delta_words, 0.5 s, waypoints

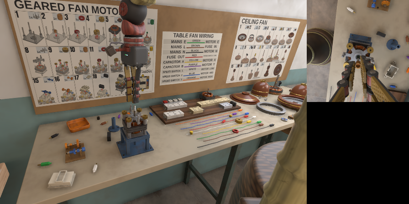R -60 235 567, 0 100 -1, -61 1 79, 12. Camera 459, 2 41 91, 100 -4 0

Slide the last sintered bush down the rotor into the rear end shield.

R right 1 down 21 cw 11 close 12
